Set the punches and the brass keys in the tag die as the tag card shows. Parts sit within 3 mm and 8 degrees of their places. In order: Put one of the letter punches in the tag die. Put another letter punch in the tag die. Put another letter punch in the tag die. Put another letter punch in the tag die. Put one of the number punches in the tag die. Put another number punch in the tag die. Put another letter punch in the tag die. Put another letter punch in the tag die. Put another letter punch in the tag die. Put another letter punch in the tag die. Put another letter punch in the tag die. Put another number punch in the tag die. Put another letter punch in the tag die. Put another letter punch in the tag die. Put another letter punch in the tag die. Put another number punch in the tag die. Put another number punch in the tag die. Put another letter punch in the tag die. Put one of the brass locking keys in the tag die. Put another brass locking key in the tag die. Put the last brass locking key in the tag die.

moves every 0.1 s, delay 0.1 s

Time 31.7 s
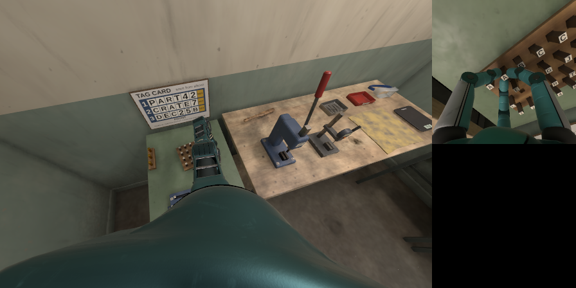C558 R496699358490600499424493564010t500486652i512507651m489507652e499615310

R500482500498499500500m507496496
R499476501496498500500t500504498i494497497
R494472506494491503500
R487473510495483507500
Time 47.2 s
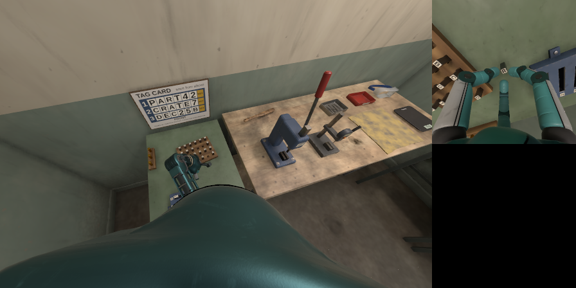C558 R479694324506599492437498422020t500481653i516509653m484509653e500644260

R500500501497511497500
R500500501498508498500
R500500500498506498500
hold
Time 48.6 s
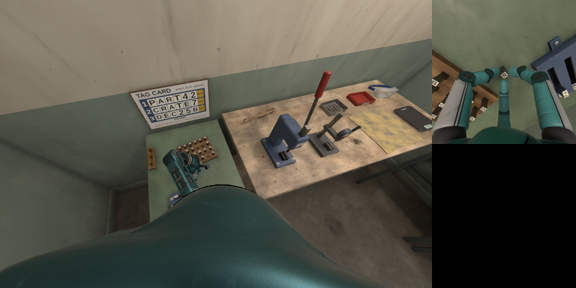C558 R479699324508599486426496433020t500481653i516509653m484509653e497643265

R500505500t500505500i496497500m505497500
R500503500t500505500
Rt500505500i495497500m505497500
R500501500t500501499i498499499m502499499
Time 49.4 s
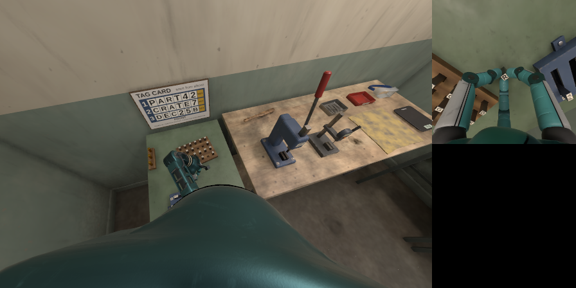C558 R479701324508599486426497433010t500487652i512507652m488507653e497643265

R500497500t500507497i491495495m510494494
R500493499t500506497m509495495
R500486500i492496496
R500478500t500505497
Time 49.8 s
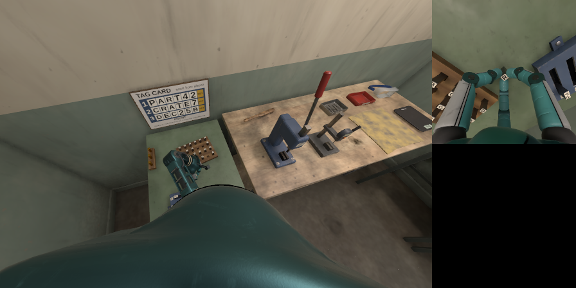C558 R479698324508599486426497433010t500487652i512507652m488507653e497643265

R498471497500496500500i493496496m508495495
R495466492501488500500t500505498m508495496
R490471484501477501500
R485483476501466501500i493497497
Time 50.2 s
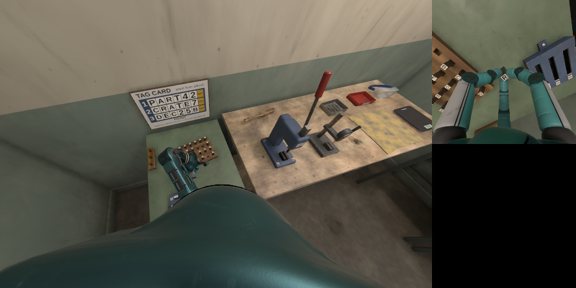C558 R476684321510599489440497420010t500487652i512507652m488507653e498644261

R482493471501459501500
R481498470501458502500i494497497
R482499472501459503500i493497497
R484500474500462503500
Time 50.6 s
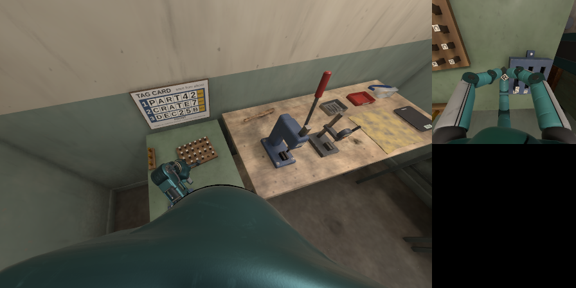C557 R469682309512599498498499400010t500487652i512507652m488507653e506646249

R485501477500466503500
R487501480500470502500
R489502483499474502500
R490504485499478502500
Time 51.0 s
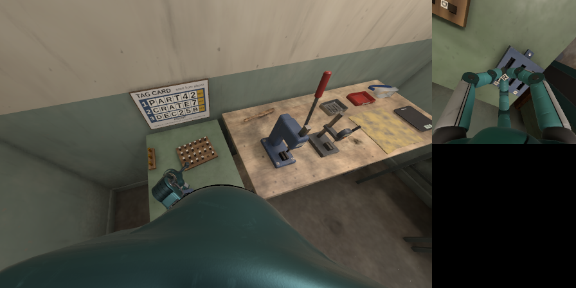C558 R463683300510599503539499408010t500487652i512507652m488507653e512647243

R492506488499482501500
R494508490499485500500
R496508494500490501500
R498508497500495501500
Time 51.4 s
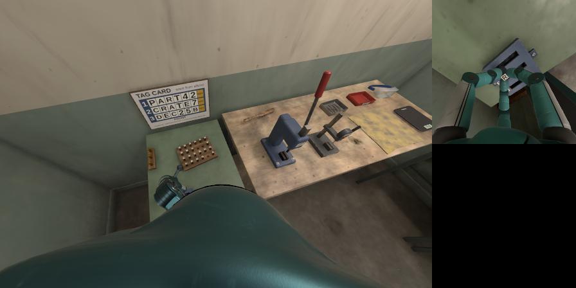C558 R460686295507600505563499422010t500487652i512507652m488507653e517646240

R500505498500498500500
R500502499
hold
hold
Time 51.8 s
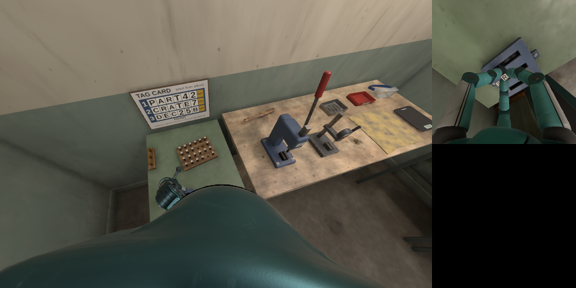C558 R460687295507600505564499423010t500487652i512507652m488507653e517646239

hold
R502502501500503504500
R503505501501506507500
R503508500501504505500
R501511499
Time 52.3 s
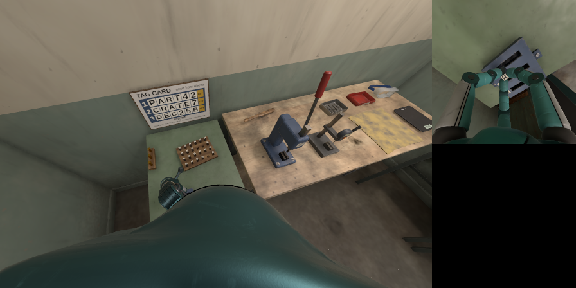C558 R460688295502600505561503421010t500487652i512507652m488507653e520646237

R500513500
R499513500
R499512500
R499509500
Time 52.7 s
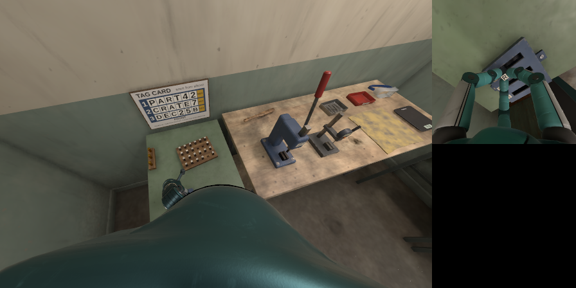C558 R460694295501600506560504420010t500487652i512507652m488507653e521646236

R499506499
R498505499
R498505500t500504498i493497497
R499505500i493498497
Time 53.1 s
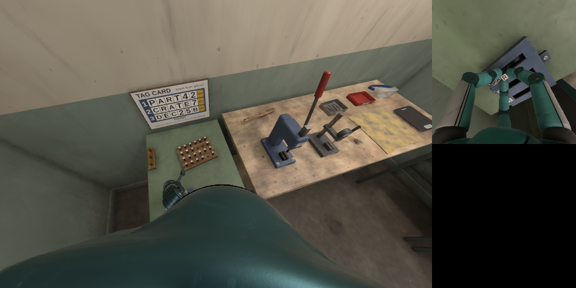C557 R460697295501600506560504420010t500487652i512507652m488507653e521646236

Ri494498497m507496496
R499501500i493498497m508495496
Ri493498497
Ri493498497
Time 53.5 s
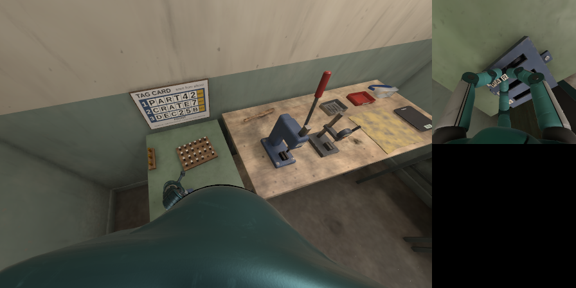C558 R460698295501600506560504420010t500487652i512507652m488507653e521646236

Rt500503499i495498498m506496497
Rt500501499i498499499m502499499
Rt500499500i501500500m499500500
Rt500499500i501501500m499501500
Rt500498500i502501500m499501500
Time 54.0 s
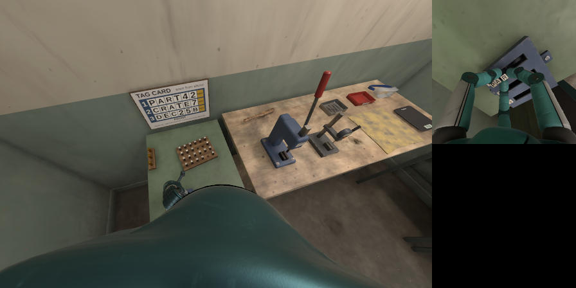C558 R459698295501600506560504420012t500486652i512507652m487507653e521646236

Rt500497500i502501500m498501500
Rt500497500i503502500m498501500
Ri502501500m498501500
hold
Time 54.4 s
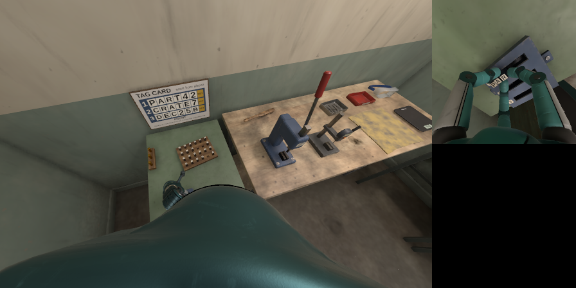C558 R459698295501600506560504420017t500483652i514508652m485509653e521646236

hold
hold
R500496500
R500490501
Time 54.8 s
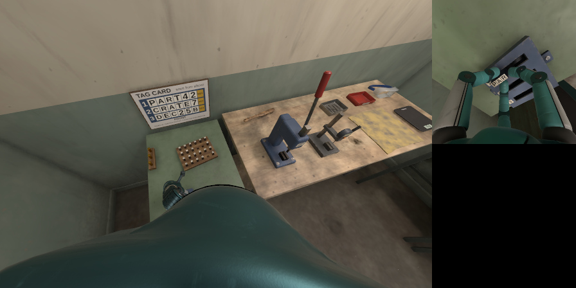C558 R459698295501600506560504420019t500482652i515509652m484509653e521646236

R500483502500501500500
R500478506500504500500
R499477519499510500500
R497480534498517500500
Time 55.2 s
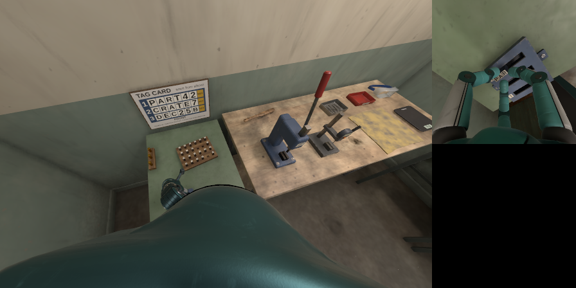C558 R459690297501600506556504418019t500482652i515509652m484509653e517646239

R496486545498524499500
R496490552498529499500
R496492555498533499500
R496493556498536500500
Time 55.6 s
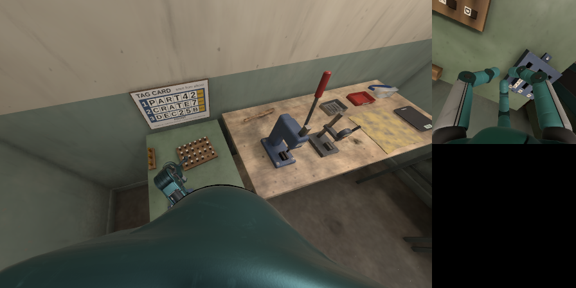C558 R458684314502600502528501404019t500482652i515509652m484509653e505646250

R496493553498538500500
R497493551498541500500
R497494546498542501500
R497495541498542502500
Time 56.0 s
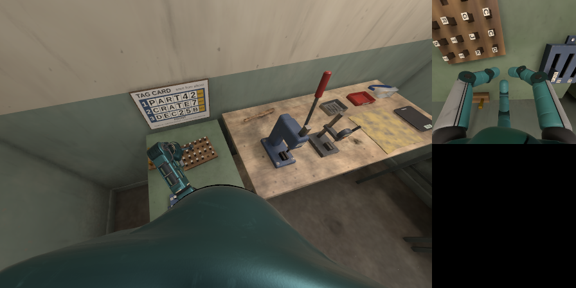C558 R456681340501600496462496407019t500482652i515509652m484509653e486636277

R498495535499542502500
R498496529499542502500
R499497523499541502500
R500497518500540502500
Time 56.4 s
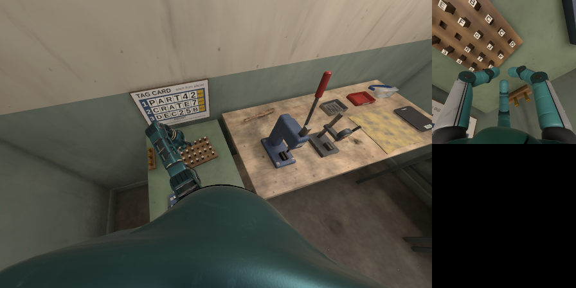C558 R455679354494600494415492448019t500482652i515509652m484509653e479622295

R499498513500537502500
R499498510500534502500
R500499506500530502500
R500499504501527502500
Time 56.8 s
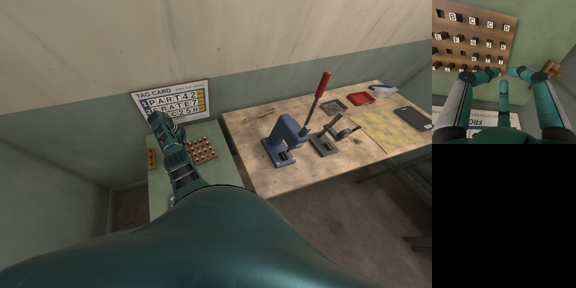C558 R454679360489599499401489500019t500482652i515509652m484509653e476612304

R500500502501523502500
R500500501500519501500
R500500500500516501500
R500499501501513501500
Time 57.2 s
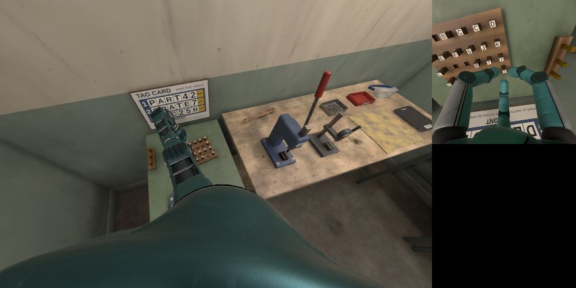C558 R454679361487599504406487532019t500482652i515509652m484509653e476608307

R501500500500509501500
R500500500500506500500
R500500500500503500500
hold
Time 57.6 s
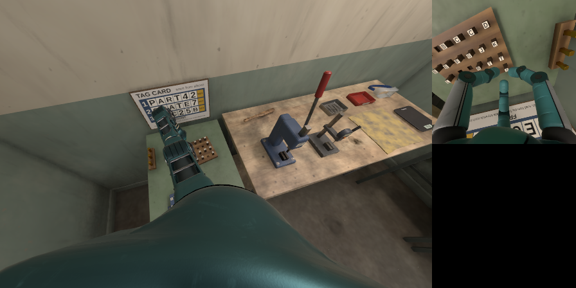C558 R455679361487599506411486544019t500482652i515509652m484509653e477608308

hold
hold
R500505500e500506500
R500513500e500514500
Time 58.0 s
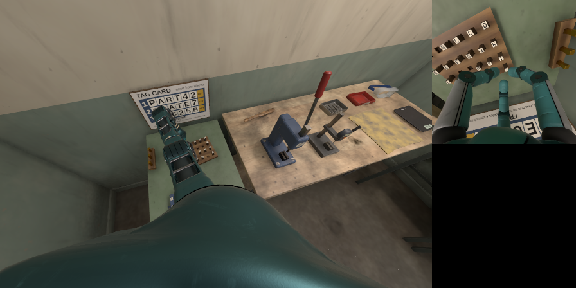C558 R454679361487599506411486544019t500482652i515509652m484509653e477608308

R500521500e500520500
R500524500e500521500
R500523500e500520500
R500519500e500520500
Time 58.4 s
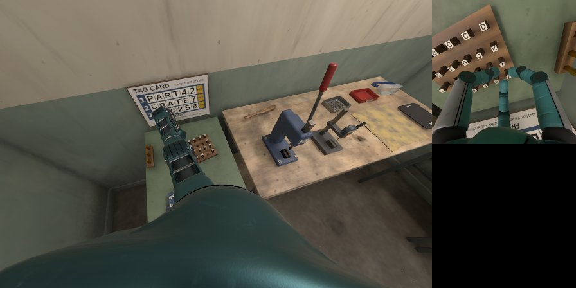C558 R454680361487599506411486544019t500482652i515509652m484509653e477607308

R500512500e500518499
hold
hold
hold
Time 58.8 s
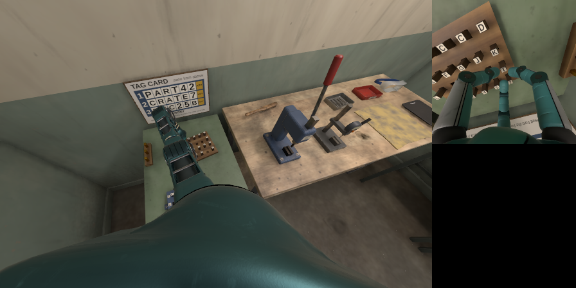C558 R454678361487599506411486544019t500482652i515509652m484509653e477608308

hold
hold
R500503500
R500507500501500500500
R500509499
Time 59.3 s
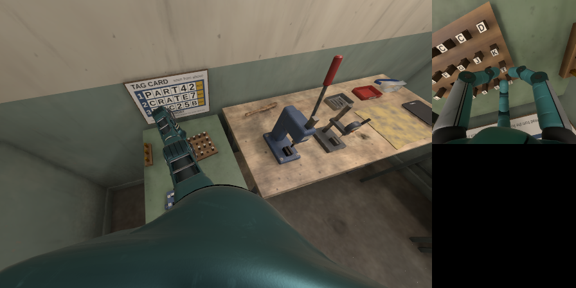C558 R454679361487599506411486544019t500482652i515509652m484509653e477608308

R501511499
R500510500
R500507501t500503500i498499500m504498499
R500504500t500505500i496498500m506497499
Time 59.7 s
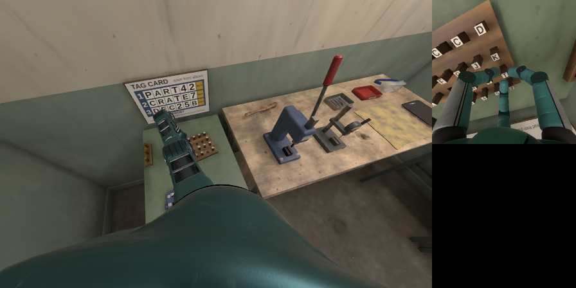C558 R454684361487599507411486544019t500482652i515509652m484509653e476606309

R500503500
R500502500t500505500i496497500m504497500
Rt500502499i497498499m502499499
Rt500505497i493496496m506496496
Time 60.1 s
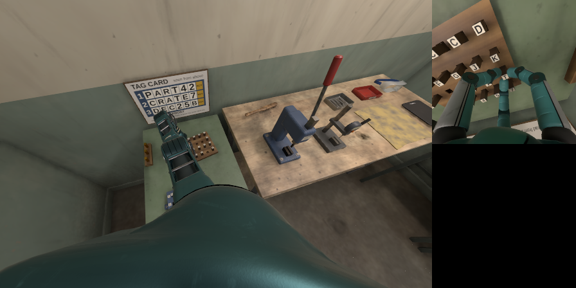C558 R454685361487599507411486544012t500486653i513508653m488507653e476605309

Rt500508495i489494493m510494493
Rm511494493
Rm510494494
R500497500t500507497i491495495m508495496
